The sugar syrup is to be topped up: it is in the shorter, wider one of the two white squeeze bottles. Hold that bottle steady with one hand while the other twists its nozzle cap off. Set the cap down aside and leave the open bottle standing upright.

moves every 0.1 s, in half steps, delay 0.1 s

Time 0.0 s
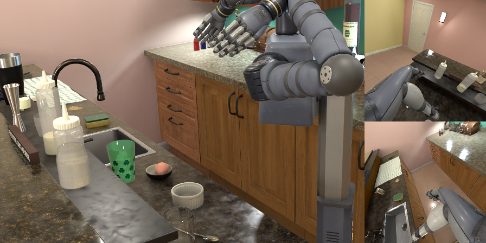C519 R510586751424564488510529595096t515488623i521606624m504606625r487607622l472604602e612554774 L523561577425562522530503595096t515512623i521394624m504394625r487393622l472396602e586575526

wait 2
Re508486490
Re514474481
R502506506499500503500t500505501i500495501m500495500r500495500l500497502e518490490 L489498498t500499500i500501500m500501500r500501500l500501500
R506526523492498510500e528550522 L459494494501500497500
R510546539485496517500r500496500l500497502e537610547 L432490496499502496500e480472499
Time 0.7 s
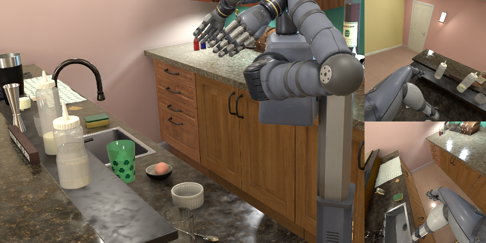C519 R511587752423563487509530595096t515491624i521602625m504604625r488604622l472603603e616555774 L521561576425562522530503595096t515511623i521395624m504394625r487394622l472397603e584574525

R509554545485496520500m500498500e537632547 L425490501l500501501e490472507
R508552543486496519500m500499500e531640534 L432490503
R509548538489496515500 L438494502
R505546525489496515500 L441498499l500499500
R502546520487496514500 L443502498
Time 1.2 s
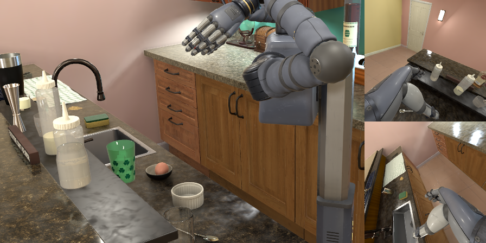C519 R513600762415547476498543590093t515493624i521601625m504601625r488602622l472601604e621600783 L503559576426564522531503595096t515511623i521395624m504395625r487394622l472398603e578565526

R503546525489496512500 L443504503501498504500
R505554528488498511500 L439504506
R505574525484496511500 L425510511500498507500
R501582512482494505500 L411516515501496509500e436462506
R489560474489494488500 L403522521502496513500e422462510
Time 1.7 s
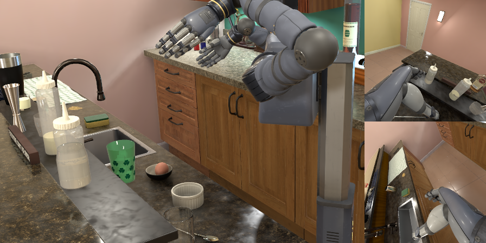C519 R514616768412533467489554583093t515493624i521601625m504601625r488602622l472601604e621638770 L485561578424561521530504595096t515511623i521395624m504395625r487394622l472398604e567557527

R478532444498496477500 L406522522503494515500e428460516
R481510448504498478500 L425522515502494513500
R490498461505500482500 L449516511502496510500
R496492466505500482500 L464512511504496512500
R497492468504500485500e460428530 L465512512502494513500
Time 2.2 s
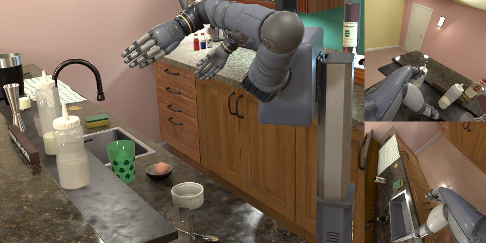C519 R510622758419546465496556583093t515493624i521601625m504601625r488602622l472601604e616624779 L465566582417553519525505597096t515511623i521395624m504395625r487394622l472398603e554550530

R494492470506500484500e440470519 L458516510502492513500
R488492465506500481500e409514509 L452520509501492516500e447488515
R483488458506498481500 L451522510503494518500e413530497
R484486455506498481500 L455524505504492519500e385578478
R484484453508498480500e386494494 L463524492504490519500e388600475
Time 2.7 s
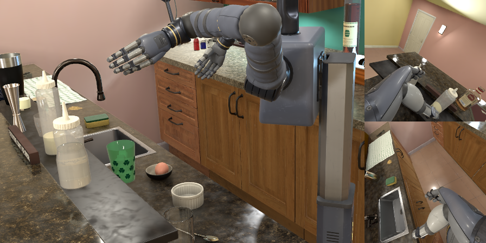C519 R508620747428562468505551586093t515493624i521601625m504601625r488602622l472601604e590620783 L452570585409539514518506598096t515511623i521395624m504395625r487394622l472398603e532552532

R485480450508498480500e405448500 L469524483505488521500e411598484
R487480450508500480500e427406507 L477524477505488521500e436592488
R491480455510500479500e439386503 L484530467505486521500e463588485
R490480458508500477500e441386492 L489534459504486519500e483586483
R487478450510500476500e436386478 L490540446503488518500e501602477
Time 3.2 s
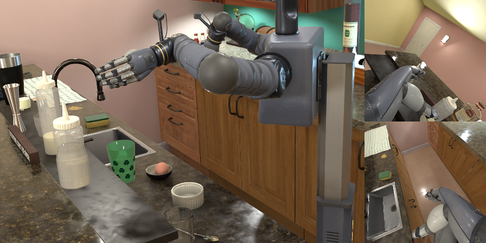C519 R505616735442577474514541590093t515493624i521601625m504601625r488602622l472601604e569597782 L445577578402521504505505600096t515511623i521395624m504395625r487394622l472398603e518577528

R481474438512498472500e427380461 L497550429504488517500e523650470
R479470432513498469500e422378444 L506556418505488514500e540698480
R481468430513500469500e428386431 L516558411503488508500e562700498
R482468432514500471500e435396421 L523552421502492506500e578670514
R483468437514500471500e443404411 L532550420502492503500e600632518
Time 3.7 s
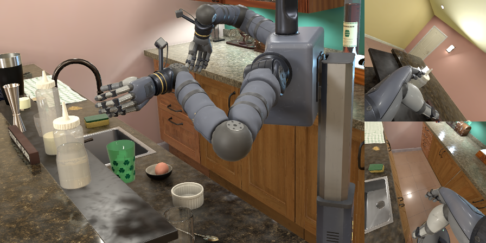C519 R501609718465592484524526594093t515493624i521601625m504601625r488602622l472601604e550566767 L446590558401510494494501600096t515511623i521395624m504395625r487394622l472398603e531623525

R483468437513500469500e449408402 L538546425501494502500e605600522
R481468433513500469500e459414392 L538540435500494500500e595572522
R479470432514500471500e469422385 L531534447e577548520
R480472436513500474500e479432386 L523528460502496499500e557532516
R486478451510500479500e488448406 L517518471e540520512
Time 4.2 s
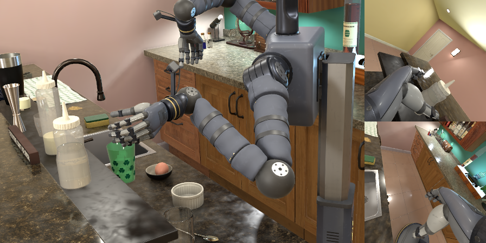C519 R497601701492600497529505596093t515493624i521601625m504601625r488602622l472601604e540544737 L455601540401510489489501599096t515511623i521395624m504395625r487394622l472398603e554641530

R494490477505498489500e496474449 L509506489
R499498498501498497500
hold
hold
hold
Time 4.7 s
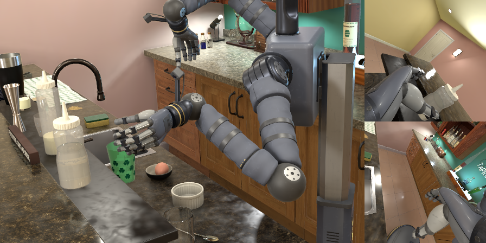C519 R496599696500600500528500596093t515493624i521601625m504601625r488602622l472601604e540541731 L457603538401510488488501599096t515511623i521395624m504395625r487394622l472398603e556642531

hold
R501500494 L499502496
hold
L500500500
hold
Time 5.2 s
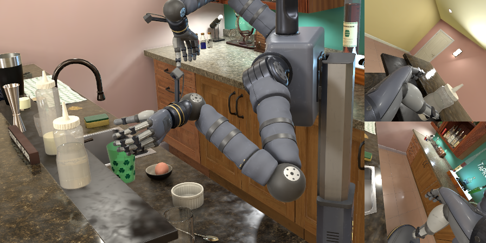C519 R496599695500600500528500596093t515493624i521601625m504601625r488602622l472601604e539541731 L456603537401510488488500599096t515511623i521395624m504395625r487394622l472398603e556642531

hold
L500500500
hold
hold
hold
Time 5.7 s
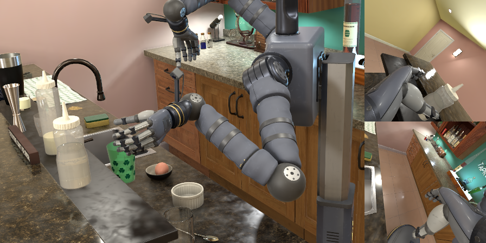C519 R496599696500600500528500596093t515493624i521601625m504601625r488602622l472601604e539541731 L456603538401510488488500599096t515511623i521395624m504395625r487394622l472398603e556642531

hold
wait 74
L496502501t500498501i500501501m500501500r500501500l500501501
L471512496t500496501i500504501m500505500r500505500l500502501
L443522491e465488492
L421530491m500503500
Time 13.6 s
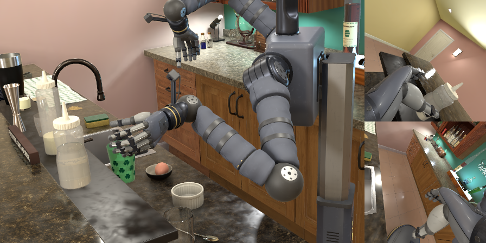C519 R496599696500600500528500596093t515493624i521601625m504601625r488602622l472601604e539541731 L450606537401510488488500599094t515507624i521399625m504399625r488398622l472400604e553641531

L413532494e440502508
L419526495e440506512
L430516497e447508515
L449506496e458514520
L464502498
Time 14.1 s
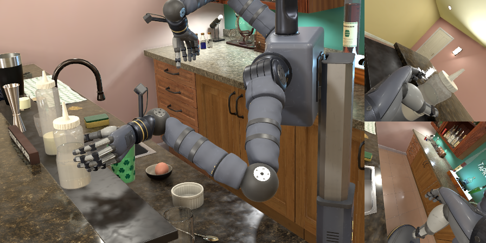C519 R496599696500600500528500596093t515493624i521601625m504601625r488602622l472601604e539541731 L430611535401510488488501599092t515507624i521399625m504399625r488399622l472400604e538642534

L474500498
L482500498
hold
hold
L500498500
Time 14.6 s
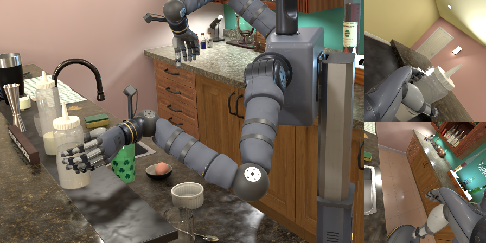C519 R496599696500600500528500596093t515493624i521601625m504601625r488602622l472601604e539541731 L426612535401510488488501599092t515507624i521399625m504399625r488399622l472400604e534642534

hold
Lt500495500i500505500m500504500r500504500
Lt500494500m500505500r500505500
Lt500494500i500505500m500505500r500505500
Lt500495500i500505500m500505500r500505500
Lt500494500i500505500m500505500r500505500
